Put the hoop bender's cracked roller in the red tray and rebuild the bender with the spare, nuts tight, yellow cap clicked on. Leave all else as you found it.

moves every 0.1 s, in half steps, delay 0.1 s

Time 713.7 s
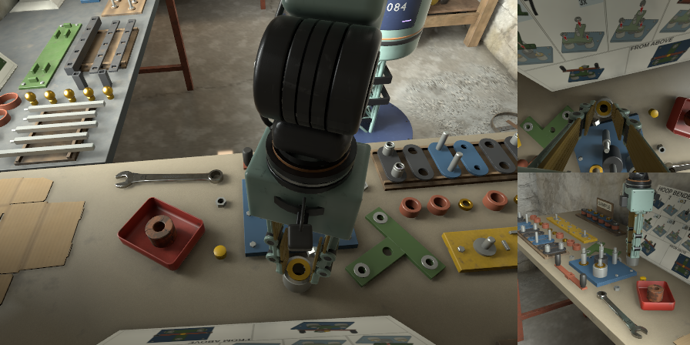C549 R511626312500600500405500532048e547477404

hold
hold
R498506501
R499518503
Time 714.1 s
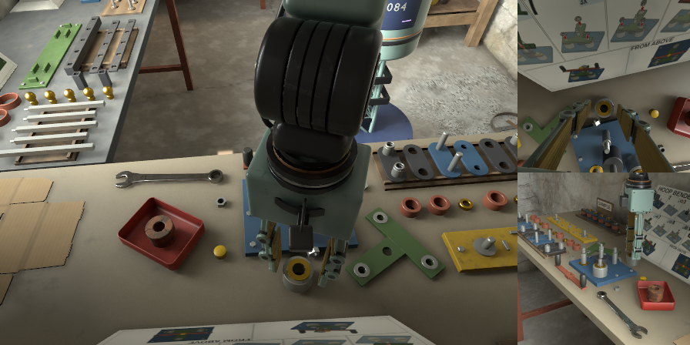C549 R511627312500600500405500532066e547477404

R501526502
R501524502
R500516500
hold
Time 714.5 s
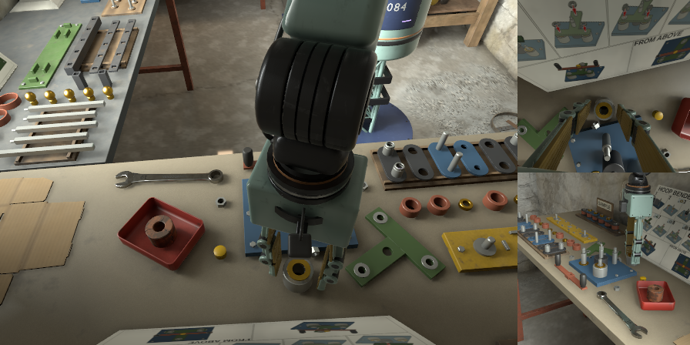C549 R511631313500600500405500532066e547479403

hold
R501500502500500500460
R500500500500500500460
R500500500500500500460
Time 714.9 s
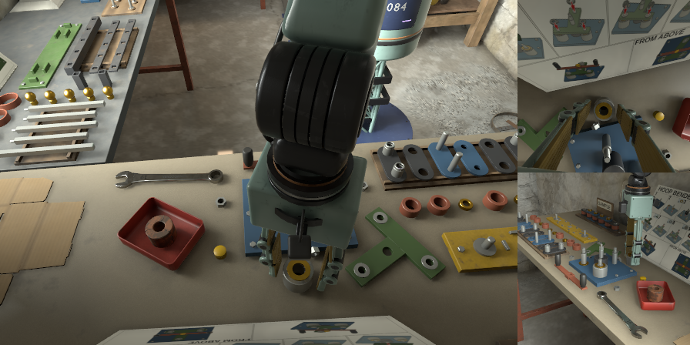C549 R511632313500600500405500532064e547480403

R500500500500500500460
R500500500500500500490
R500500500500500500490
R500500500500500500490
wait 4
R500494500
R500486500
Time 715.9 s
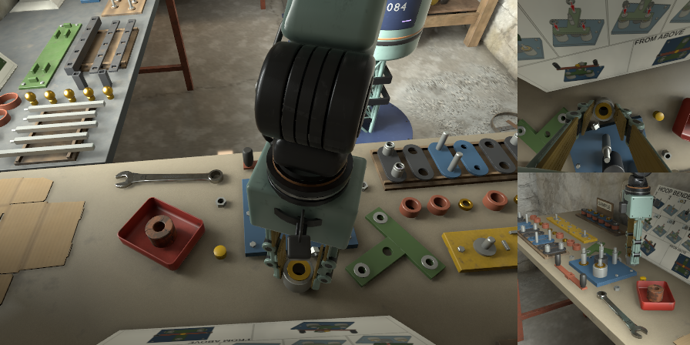C549 R511632313500600500405500532049e547480403

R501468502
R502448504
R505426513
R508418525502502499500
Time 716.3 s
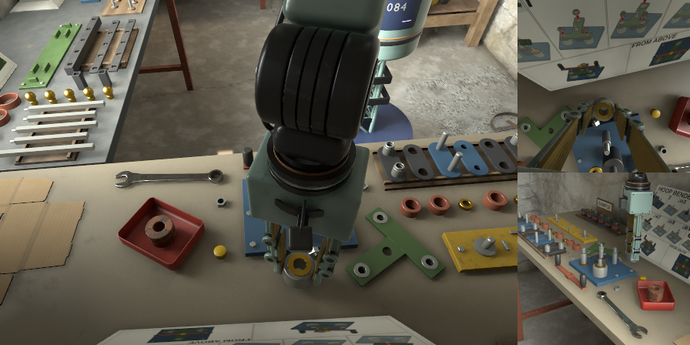C549 R512624313500600500405500532050e548472406

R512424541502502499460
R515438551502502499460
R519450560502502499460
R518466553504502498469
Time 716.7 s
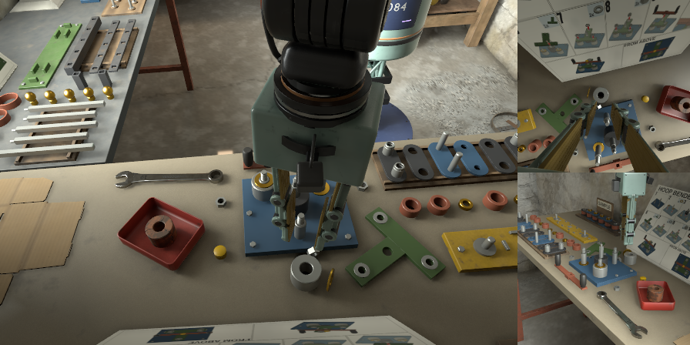C549 R514611321499600499406500533030e550459412

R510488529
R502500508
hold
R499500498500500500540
